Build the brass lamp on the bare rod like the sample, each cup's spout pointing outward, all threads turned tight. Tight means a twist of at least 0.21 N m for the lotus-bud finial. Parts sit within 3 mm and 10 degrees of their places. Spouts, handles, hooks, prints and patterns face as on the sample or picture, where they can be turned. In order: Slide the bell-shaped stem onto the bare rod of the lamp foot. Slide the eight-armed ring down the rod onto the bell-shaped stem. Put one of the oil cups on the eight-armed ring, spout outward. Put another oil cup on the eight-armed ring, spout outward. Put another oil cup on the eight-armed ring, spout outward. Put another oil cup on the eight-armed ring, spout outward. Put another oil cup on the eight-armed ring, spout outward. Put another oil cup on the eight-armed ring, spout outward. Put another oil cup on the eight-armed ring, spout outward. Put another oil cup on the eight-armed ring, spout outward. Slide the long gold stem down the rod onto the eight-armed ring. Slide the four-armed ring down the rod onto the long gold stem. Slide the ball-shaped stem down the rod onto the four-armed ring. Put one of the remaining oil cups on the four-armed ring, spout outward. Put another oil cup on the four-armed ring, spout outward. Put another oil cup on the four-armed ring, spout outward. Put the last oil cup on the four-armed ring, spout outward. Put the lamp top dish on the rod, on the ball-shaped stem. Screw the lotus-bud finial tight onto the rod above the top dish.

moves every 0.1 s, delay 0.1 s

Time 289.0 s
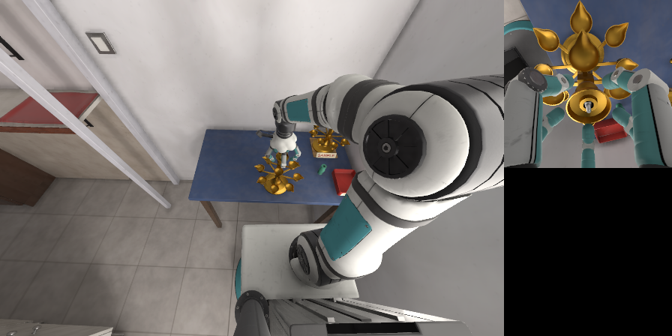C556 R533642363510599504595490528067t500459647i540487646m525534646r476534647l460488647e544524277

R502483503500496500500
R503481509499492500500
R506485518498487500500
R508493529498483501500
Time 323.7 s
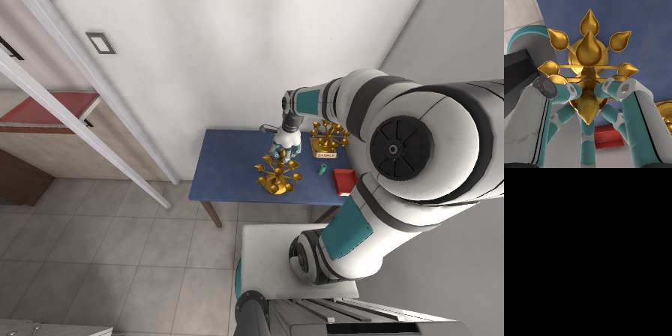C556 R534637363500600500584500554037t500474646i525492646m516521646r484521647l475492647e545524276

R502499500500448500500
R502499500500448500500
R501500499500449500500
R501500499500449500500
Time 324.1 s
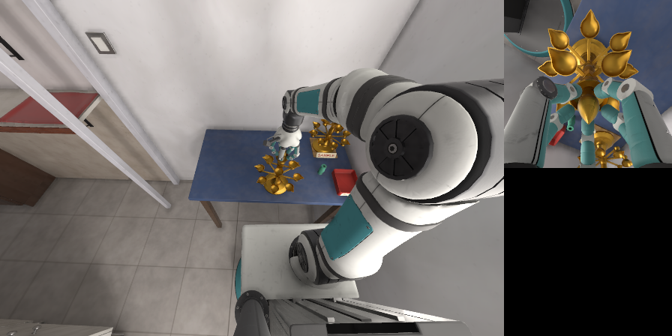C556 R534637364500600499521501598037t500474646i525492646m516521646r484521647l475492647e545524276

R501499499500448500500
R501499499500448500500
R501499499500448500500
R501499499500448500500
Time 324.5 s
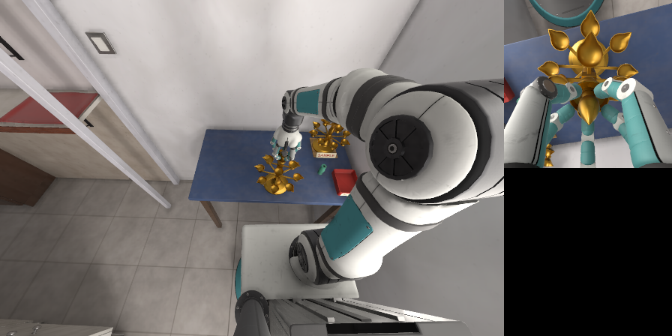C556 R534637363500600499446501584037t500474646i525492646m516521646r484521647l475492647e545524276

R501499499500448500500
R501500499500448500500
R501500499500448500500
R501499499500448500500
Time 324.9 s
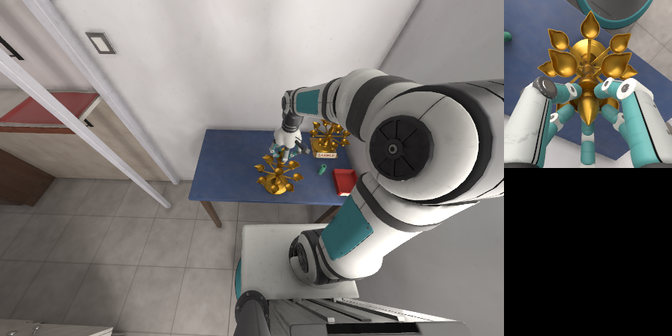C556 R534637363501600500402501520037t500474646i525492646m516521646r484521647l475492647e545524276

R501499499500448500500
R501499499500448500500
R501499500500448500500
R501499500500449501500
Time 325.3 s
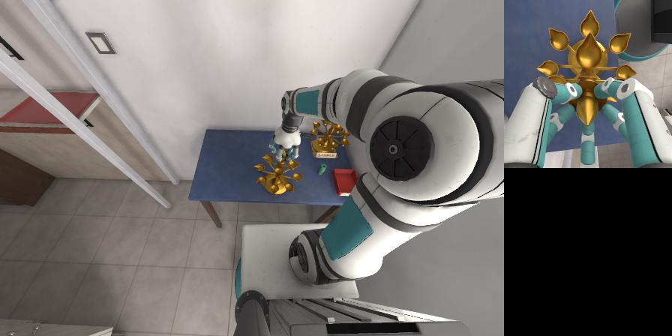C556 R534637363501600500417501444037t500474646i525492646m516521646r484521647l475492647e545524276

R501499499500451501500
R501499499500455500500
R501499499500464500500
R501500499500474500500
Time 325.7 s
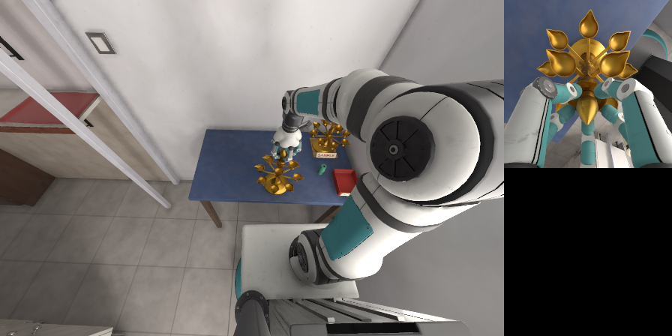C556 R534637363500600500473500404037t500474646i525492646m516521646r484521647l475492647e545524276

R501500499501487500500
hold
R501499499500500500500
hold
